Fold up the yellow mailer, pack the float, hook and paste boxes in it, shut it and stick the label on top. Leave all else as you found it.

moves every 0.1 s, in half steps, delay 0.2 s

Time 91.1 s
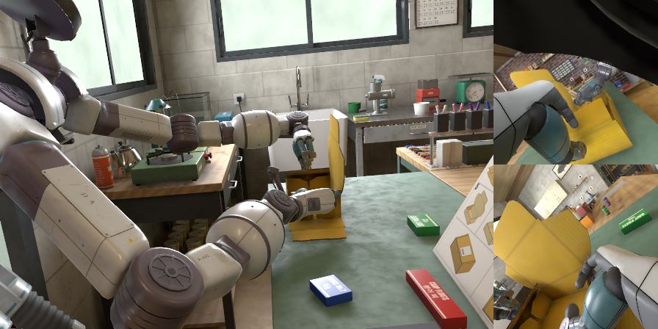C513 R541600549505527596600505493019t529529633i529582634m509554592e460584398 L543593607505583444493556582015t521466653i523415656m508445593e437557637

L507518483504506501500i500501499
L509520490514508502500i500502499
L510522496521508503500
L510526496523510502500i500503500
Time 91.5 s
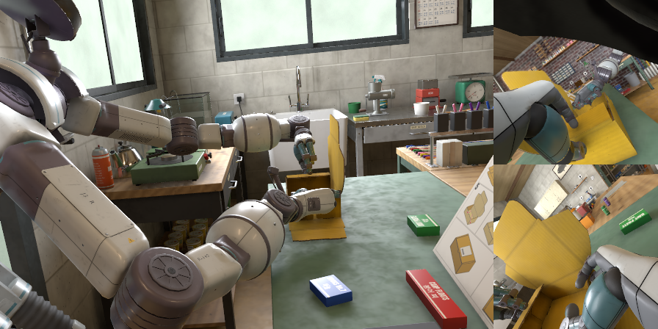C513 R541600549505527596600505493019t529529633i529582634m509554592e460584398 L543594601503582443496557582015t521466653i522415655m508445593e437559636

L511530494524514500500
L513534490522514500500t500502500i500501500
L509534492514510502500i500501499
L508530499
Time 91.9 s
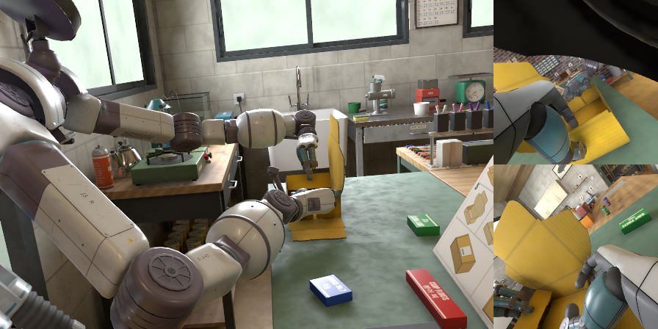C513 R541600549505527596600505493019t529529633i529582634m509554592e460584398 L544600600499591459504541591015t521466653i523416655m508445593e443555633

L507528503
L507532503
L507540503i500502500m500501501
L507544503503498504500t500498500i500499500
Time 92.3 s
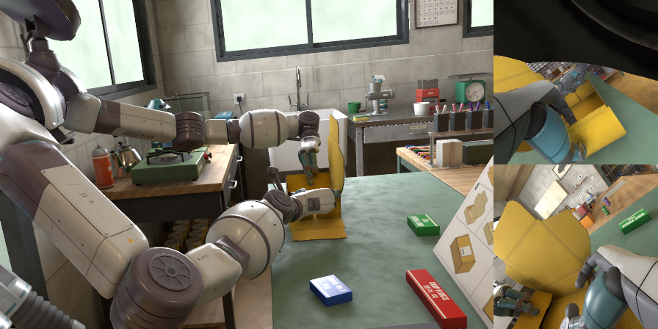C513 R541600549505527596600505493019t529529633i529582634m509554592e460583398 L544602600499592461506539592018t521468653i523415654m508444591e444555631

L506536501511498502500i500501500
R512544498 L506526499519498503500t501493499i501506499m500502503e489492518
L506516497523500504500m500502501
L506508497525500504500m500501500
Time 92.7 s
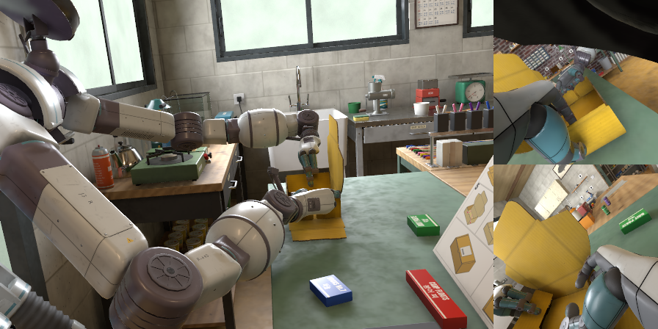C513 R541600549505527596600505494018t529530633i529582634m509554592e460584398 L544602599500595468506532595016t521466653i523414655m509445588e442554633

L506508497523500502500t500496499i501506499
R512544496 L506506501520498501500t500496499
L507504505518498501500
R512542496 L507504505518500499500i500505499m500500499
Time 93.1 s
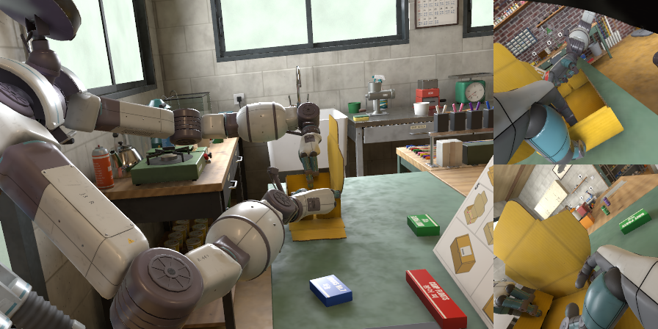C513 R541600549505527596600505493018t529529633i529582634m509554591e459584398 L544603599499599485506515599011t522462653i523417654m509446588e441551636

L507504505518500499500t500498499
L507504507516500499500t500498500
L509506505510500500500t500499500
L509506505
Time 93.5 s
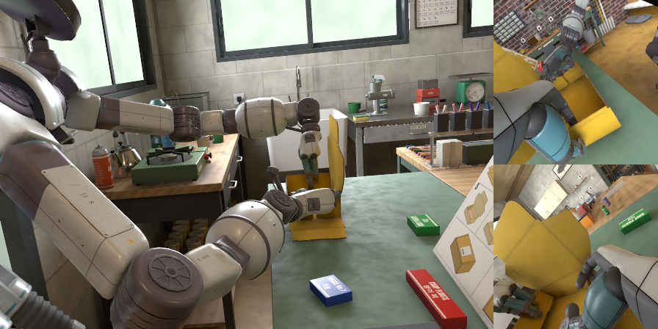C513 R541600549505527596600505493018t529529633i529582634m509554591e459584398 L544602600500600497506503600008t522460652i523417654m509446587e441549637

Li501506499
hold
L506508501
hold
hold
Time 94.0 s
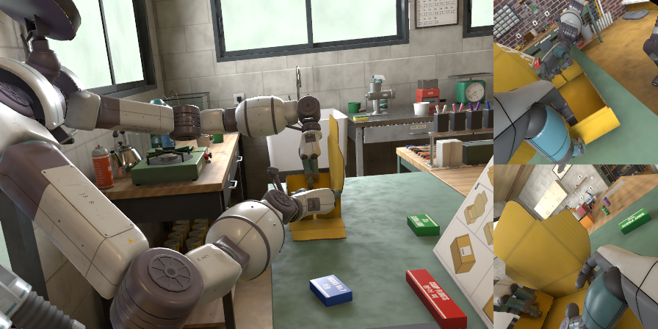C513 R541600549505527596600505493018t529529633i529582634m509554591e459584398 L544602600500600500506500600008t522459652i523416655m509446587e441548637

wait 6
L508506509
L508506511
hold
hold
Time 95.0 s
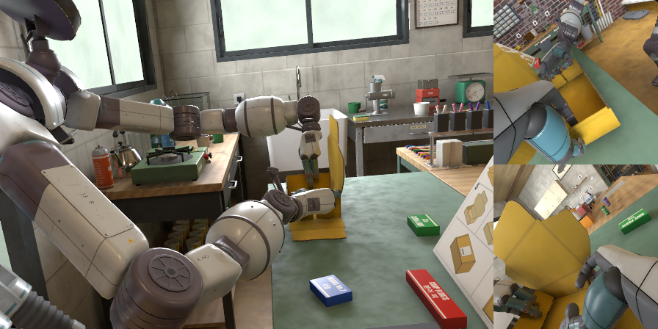C513 R541600549505527596600505493018t529529633i529582634m509554591e459584398 L544602601500600500506500600008t522459652i523415655m509446587e441548637

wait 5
L507512507
L507518507
L507522505
L507526505
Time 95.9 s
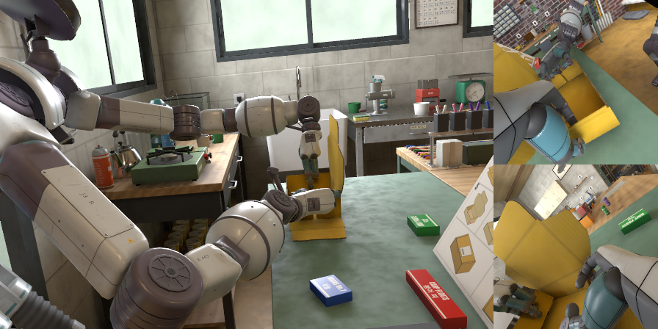C513 R541600549505527596600505493018t529529633i529582634m509554591e459584398 L544603601500600500506500600008t522459652i523415655m509446587e441548637

L505530507500500502500
L505534507
L506538509
L506542509
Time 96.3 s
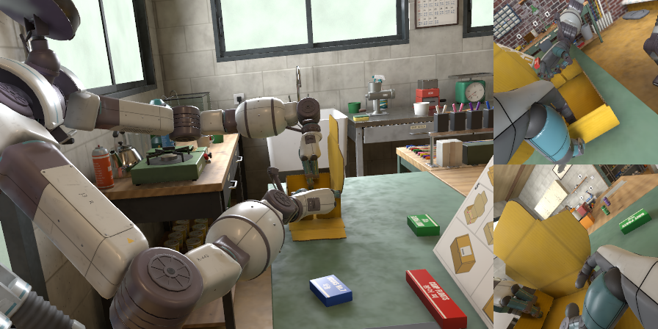C513 R541600549505527596600505493019t529529633i529582634m509554592e460583398 L544604600501600500506500600008t522459652i523417654m509445585e442549636

L506546511
L506548511
L506550513
R512544498 L504550513
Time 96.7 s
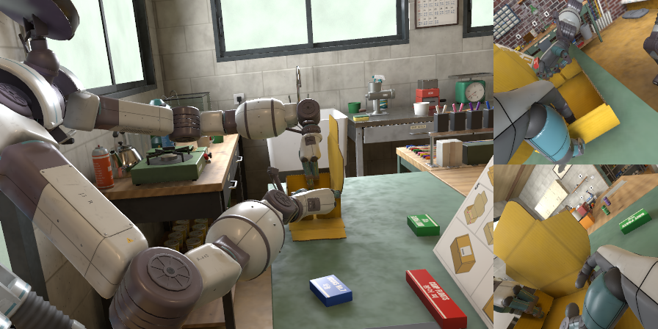C513 R541600548505527596600505494018t529530633i529582634m509554592e460583398 L544605600502600500506500600007t522459652i523418654m509445581e442550636

L505550515
hold
Lt500497499i500505499
Lt500496499i501506499m500501507
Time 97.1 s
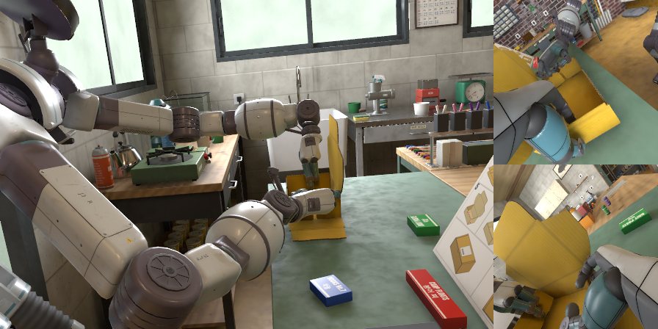C513 R541600548505527596600505494018t529530633i529583634m509554592e460583398 L544605600502600500507499600008t522459652i523419654m509444579e441550636

Lt500496499i501507499m500501506
Lt500495499i501508499
Lt500494499i501508498m500502506
Lt500492498i501509497m500502505
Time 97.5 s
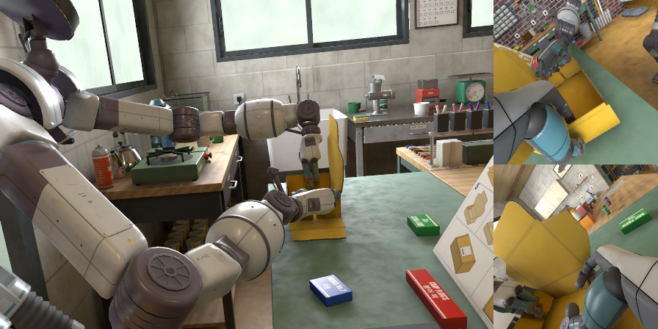C513 R541600548505527596600505494018t529530633i529583634m509554592e460583398 L544605600502600501507499600007t522459652i523420654m509444578e441550636

L505544515t500495499i501506499m500500503
L505536517t500499499i500501500m500500502
L505528517t500501500i500499501m500500502
L505520515t500501500i500499500
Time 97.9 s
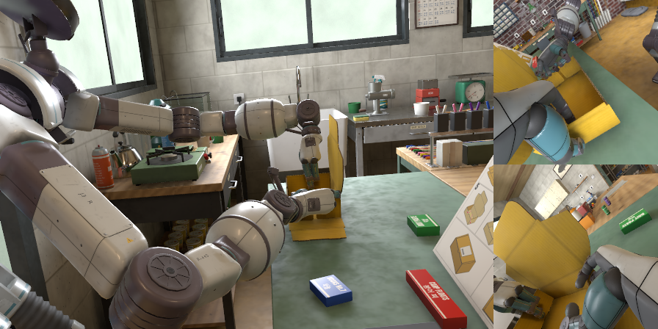C513 R541600548505527596600505494018t529530633i529583634m509554592e460583398 L544605600502600501507499600007t522459652i523421654m509442578e442550636

L505512515t500501500
L505506515495498505500
L506502513490498504500
L506500511478498504500i501505499m500502501
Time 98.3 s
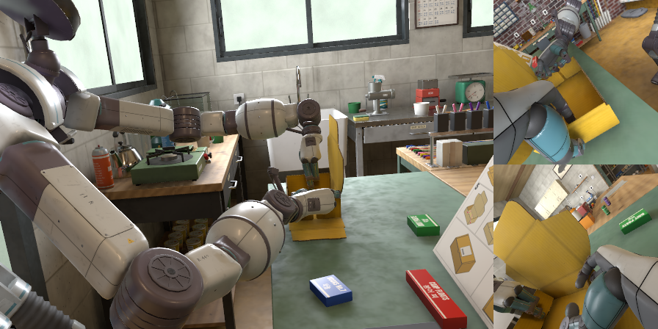C513 R541600549505527596600505494018t529530633i529582634m509554591e460584398 L544605600501600501507499600011t522460652i523417655m509441579e442550636

L506500509468498503500i501507499
L506502509464500502500i501507499
L505502507462500502500i501507499
R512544496 L507502507462500504500m500499499
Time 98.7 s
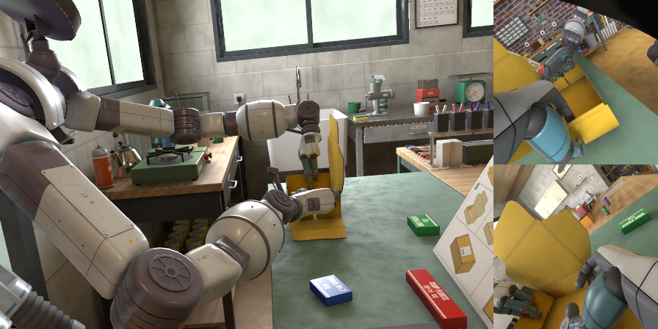C513 R541600549505527596600505493018t529530633i529582634m509554591e459584398 L544603601499599488505512599010t522460652i523416655m509443580e441552636

L507508505468500503500t500502500i500504498
L507520503i500503498
L506530501i500502499
L507534503500500502500e505502493
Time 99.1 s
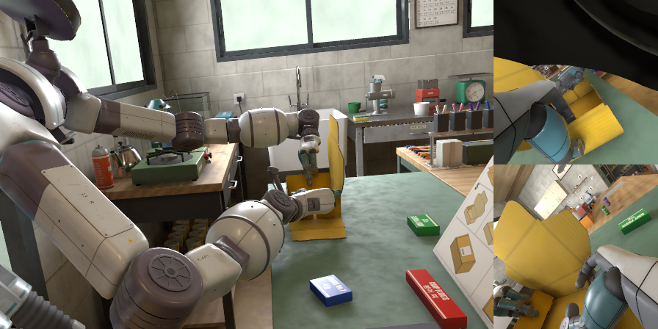C513 R541600549506527596600505493019t529529633i529582634m509554591e459584398 L544602601498592461505539592010t521461652i523420654m509443579e444556631

L507538503i500501500e505502493
L507550503i500501500m500501502e505508491
L506552501505500503500t500501502i499497501m500504515e499512494
L506542499515500504500t500500501i500501500e491506508
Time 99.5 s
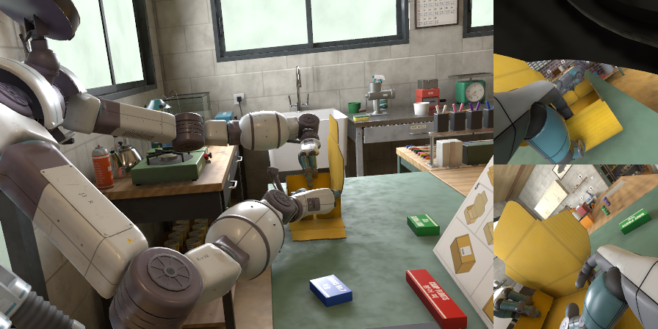C513 R541600549505527596600505493019t529530633i529582634m509554592e460584398 L544604601499592461506539592011t521462652i523419654m509441578e444556630

R514546498 L505532495523500506500t501492498i501509498m500503511
L506524487525500506500t502483495i503518495m500500502
L506514487525500504500t501487496i502514496m500500497
L507512491525500504500t501489496i502512496m500499497
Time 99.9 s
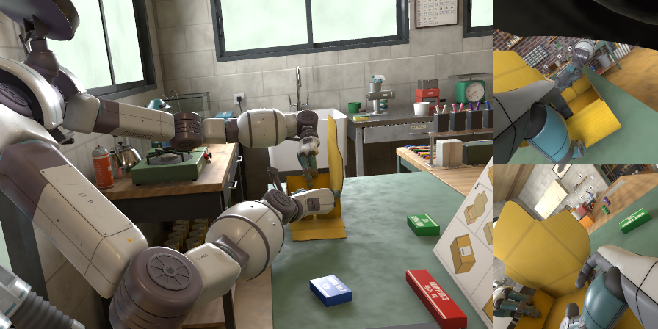C513 R540600549505527596600505493018t529530633i529582634m509554592e459584398 L544604601500596471506529595003t522458652i524423653m509446585e442554634

L507510495523500502500t501488495i502511496m500499497
R513544496 L508510497520500501500t502484495i502510497m500499498
R513542496 L508510499518500501500
L509508503518500501500i501511497m500499499
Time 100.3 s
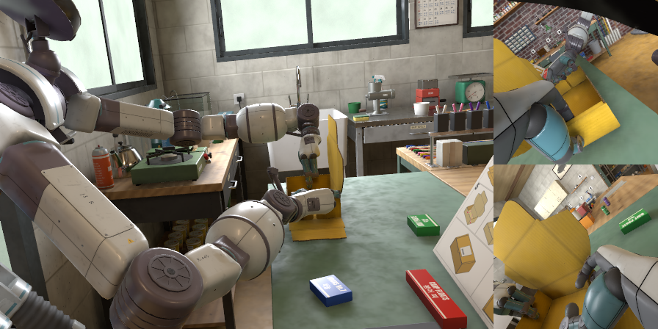C513 R541600549505527596600505493018t529529633i529582634m509554591e459584398 L544604601500599487505513599000t522454650i525430651m509445580e441552636

L509510503516500501500t501484494i501513496
L507510503510500500500t501484495i502514496
Li502515495
hold
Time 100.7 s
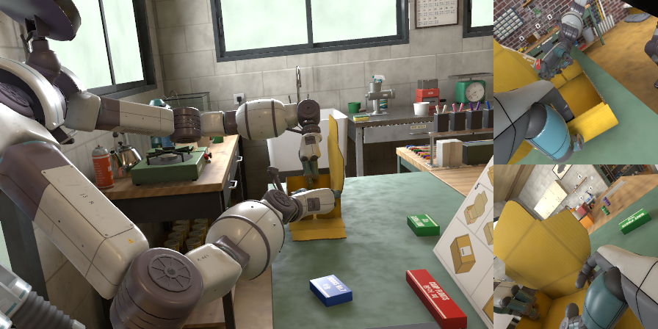C513 R541600549505527596600505493019t529529633i529582634m509554591e459584398 L544604601500600498505502600000t523452651i524428652m509444579e442550636

hold
L509512503
L509518503
L507524505
L507530505
L507534505
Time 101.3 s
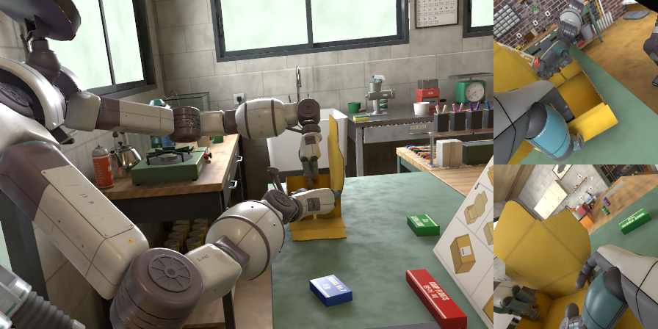C513 R541600549505527596600505493019t529529633i529582634m509554591e459584398 L544604601500600500505500600000t522452651i524428653m509444579e441550636

L507538503
L507544505
L507548505
R512544496 L507550505
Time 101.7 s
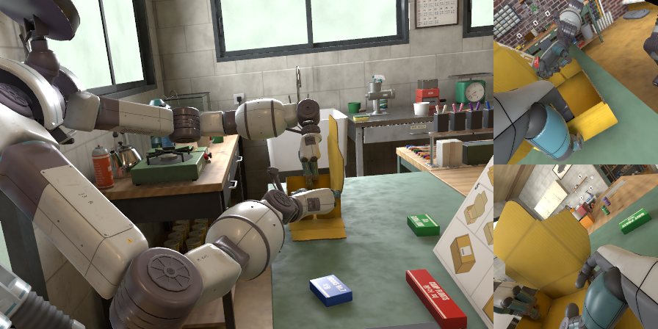C513 R541600549505527596600505493019t529529633i529582634m509554592e460584398 L544605601501600500505500600000t522452651i524428653m509444578e441550636

L507552505
R514544498 L507554507
L507554507
L507554507
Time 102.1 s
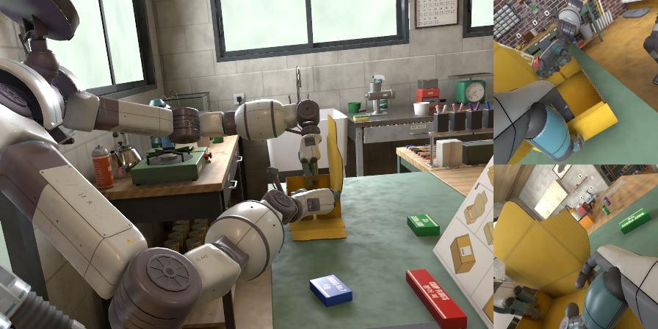C513 R540600548505527596600505494018t529530633i529582634m509554592e460584398 L544606601502600500506500600000t522453651i525429652m509443576e441551636

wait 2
R514546498 L507548507t501489496i502509497m500501502
L507542507t500498500i500502500m500500501
L507536507t500501500i500499500
L508528509
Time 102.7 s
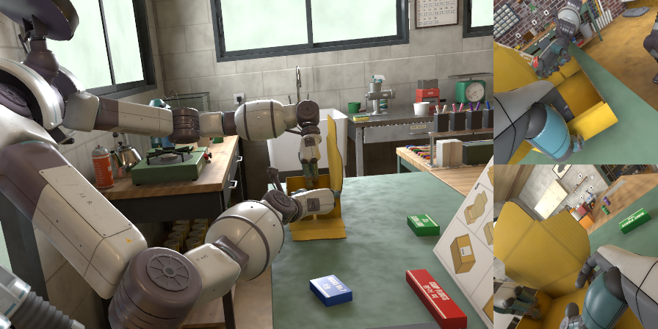C513 R540600548505527596600505494018t530530633i529582634m509554592e460584398 L544606601502600500506499600000t522454652i525430652m509443575e441551636

L508516509i500499500
L508502509t500500499i500499500
L507480507t500505500i499495500m500501503
R513544496 L507458505t500510501i499490501m500502508
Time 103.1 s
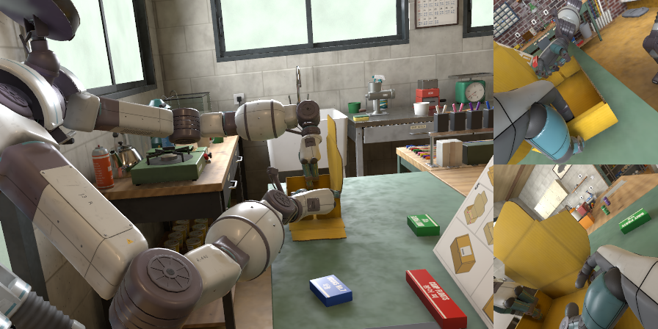C513 R540600549505527596600505493018t530530633i529582634m509554591e459584398 L544606601501600501506499600000t522456652i525428653m509443575e441551636

L506438501t499509501i498489501m499501507e504466510
R512542496 L508434497m499502509
L508460499t500503501i500498501m499501509
Lt500502501i500502501
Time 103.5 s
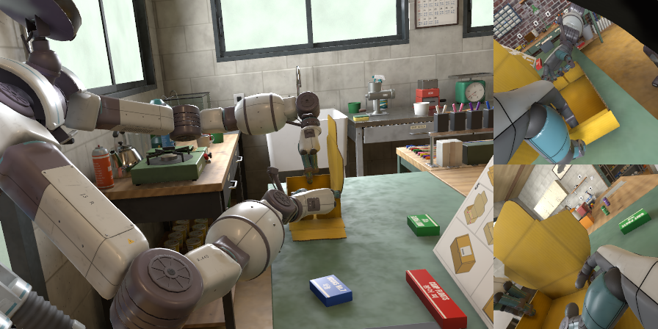C513 R541600549506527596600505493018t529529633i529582634m509554591e459584398 L544594602501600500505500600014t522465652i523416654m509445584e442545638

L506510501m500500503
L506508501i500502500m500500502
hold
Lt500505501i500494501m500499505
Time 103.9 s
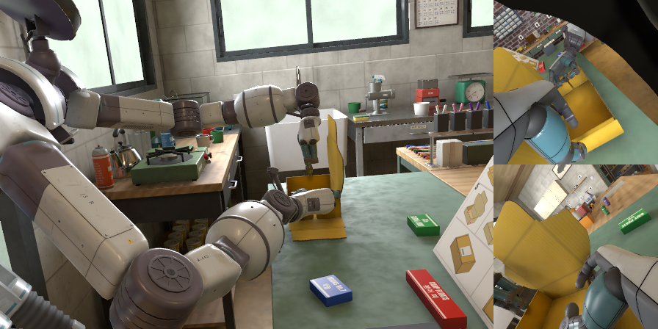C513 R541600549506527596600505493018t529529633i529582634m509554591e459584398 L544590601500600500505500600016t521467653i523416655m508446592e442544638

Lt499519502i500480502m499496524
Lt500534501i502469501m498471550
Lt501536498i503466498m497434553
Lt501526497i507476497m499439533
Lt500514497i505487497m500461508
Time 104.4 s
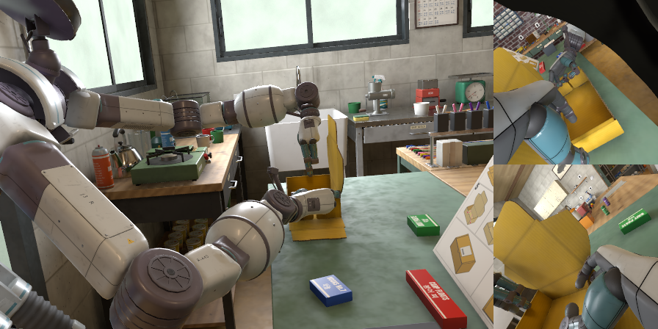C513 R541600549506527596600505493018t529529633i529582634m509554591e459584398 L544590601500600500505500600049t521487656i523396657m507440622e442544638

Lm500481500
Li501497499
hold
Lt500499501i500502501m500502500
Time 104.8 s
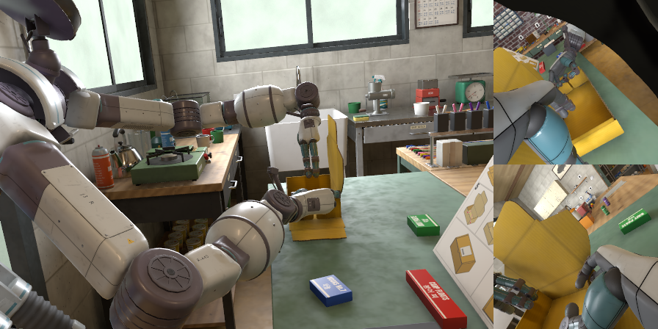C513 R541600549506527596600505493018t529529633i529582634m509554591e459584398 L544590601500600500505500600119t521513652i529372654m506375655e442544638

L506510499502500502500t500495502i500505501m500507500
L503514495504500501500t500493501i500508500m500510500
L503516493506500501500t500491501i500509500m500510500
L503518495506500501500t500490500i500509499m500510499
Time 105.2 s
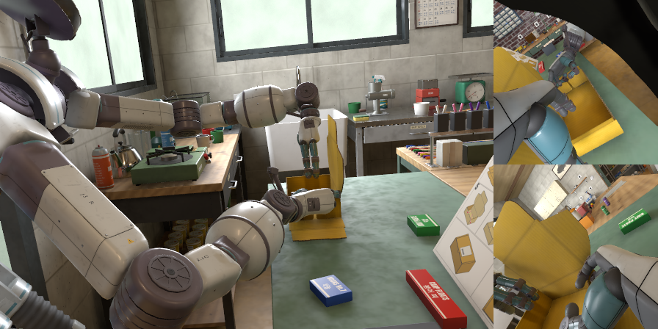C513 R541600549506527596600505493018t529529633i529582634m509554591e459584398 L543591601500600502505498600111t522509653i530378655m506377655e442544638

L503520495506500501500t500490500i500510500m500510500
L503522495t500490500i500510500m500511500
L504524497504500499500t500489500i500505500m500505500
L504526499504500499500t500496500i500504500m500505500
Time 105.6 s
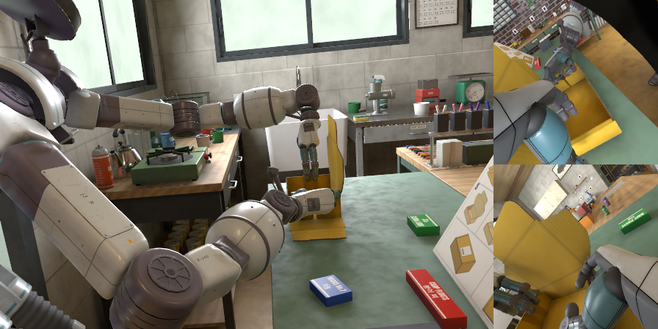C513 R541600549506527596600505493018t529529633i529582634m509554591e459584398 L543593600500600506506494600088t522497653i530390655m506389654e441545639

L506528499t500496500i500504500m500504500
L506532499502500502500t500499500i500501500m500501500
L506534499t500490500i500506500m500503500
L506536499t500499500i500501500m500501500
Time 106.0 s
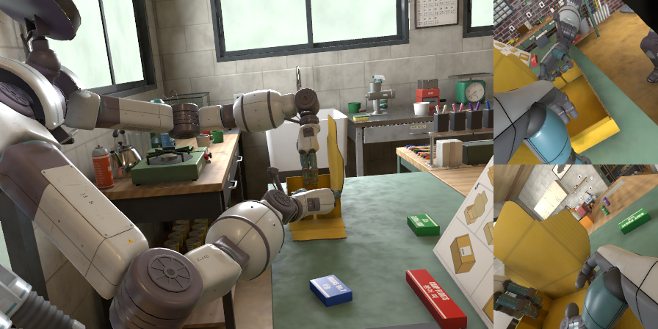C513 R541600549506527596600505493018t529529633i529582634m509554591e459584398 L542597599501600508505492600074t522490653i529396655m506396654e441547639

L506538501t500496500i500503500m500503500
L506538501t500503500i500498500m500499500
L506536501t500502500m500499500
L506534501m500499500e500506498
